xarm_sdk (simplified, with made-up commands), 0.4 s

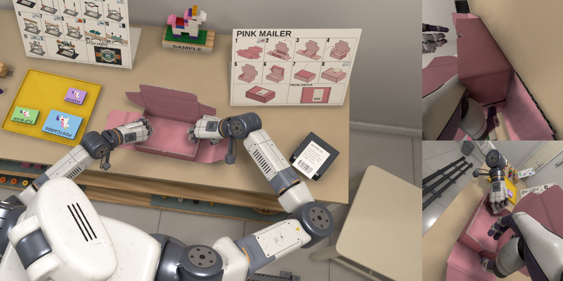R 489 -130 118, 6 10 -99, 1 100 10, 42, tips 15 18 124, 24 75 125, 7 75 125, -10 40 66, -22 39 60. L 539 107 23, 81 5 -59, -7 100 -1, 0, tips 15 -36 106, 20 -50 107, 6 -46 61, -10 -43 56, -22 -42 51. Base. Camera 48 -254 1330, 34 8 -94, 23 -97 0
right.set_servo_cartesian([489.1, -129.7, 117.8, 174.5, 3.3, 179.3])
right.set_gripper_position(373)
right.move_thumb(15.0, 18.1, 124.0)
right.move_index(23.8, 75.4, 124.9)
right.move_middle(6.9, 75.2, 125.2)
right.move_ring(-10.0, 40.4, 66.2)
right.move_little(-21.5, 38.7, 59.7)
left.set_servo_cartesian([539.2, 107.4, 22.6, -179.0, 54.0, -174.9])
left.set_gripper_position(0)
left.move_thumb(15.1, -36.1, 105.6)
left.move_index(19.6, -49.9, 106.7)
left.move_middle(6.1, -46.0, 60.5)
left.move_ring(-10.4, -42.8, 55.7)
left.move_little(-22.0, -41.5, 50.9)
base.move(0.0, 0.0, 0.0)

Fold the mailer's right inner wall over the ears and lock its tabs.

right.set_servo_cartesian([503.1, -226.0, 111.0, 164.6, 1.1, 180.5])
right.set_gripper_position(379)
right.move_thumb(15.0, 18.2, 124.0)
right.move_index(23.7, 75.5, 125.0)
right.move_middle(6.8, 75.4, 125.3)
right.move_ring(-10.1, 40.6, 66.0)
right.move_little(-21.3, 38.7, 59.9)
left.set_servo_cartesian([539.6, 109.9, 4.2, -180.1, 54.0, -175.7])
left.move_thumb(20.6, -56.9, 92.8)
left.move_index(23.6, -33.4, 94.0)
left.move_middle(6.4, -45.2, 62.8)
left.move_ring(-10.7, -42.3, 56.0)
left.move_little(-21.5, -41.1, 51.2)
